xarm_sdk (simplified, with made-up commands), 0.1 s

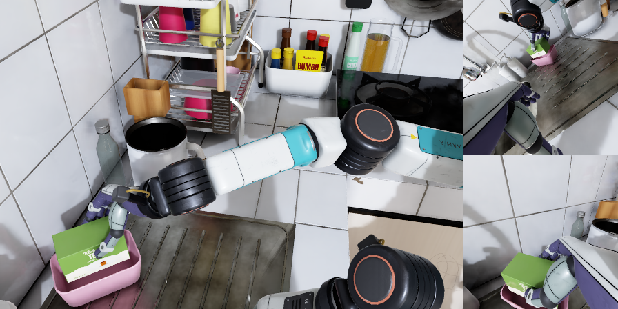R 861 28 119, 49 42 -77, 67 -75 2, 55, tips 16 11 123, 21 81 123, 4 80 123, -13 79 120, -28 79 107. L 524 149 102, 0 0 -100, -100 0 0, 93, tips 15 10 122, 21 -103 119, 4 -105 123, -13 -106 119, -28 -102 98. Camera 535 437 648, 16 -78 -60, -98 -20 0
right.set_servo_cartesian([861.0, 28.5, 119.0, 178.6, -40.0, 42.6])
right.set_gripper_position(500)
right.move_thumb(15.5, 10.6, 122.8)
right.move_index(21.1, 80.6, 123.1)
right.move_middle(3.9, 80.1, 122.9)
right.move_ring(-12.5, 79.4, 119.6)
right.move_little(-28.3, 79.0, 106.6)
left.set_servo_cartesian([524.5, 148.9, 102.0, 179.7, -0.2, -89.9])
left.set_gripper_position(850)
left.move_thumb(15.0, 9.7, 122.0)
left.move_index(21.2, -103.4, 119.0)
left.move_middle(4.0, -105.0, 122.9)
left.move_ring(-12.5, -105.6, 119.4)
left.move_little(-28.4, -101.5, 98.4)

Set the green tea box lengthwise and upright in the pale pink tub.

right.set_servo_cartesian([863.3, 30.0, 95.2, 178.6, -40.1, 42.6])
right.set_gripper_position(363)
right.move_thumb(13.7, 21.6, 120.8)
right.move_index(21.1, 74.4, 123.0)
right.move_middle(4.1, 75.4, 122.1)
right.move_ring(-12.3, 76.3, 119.5)
right.move_little(-27.9, 77.6, 107.1)
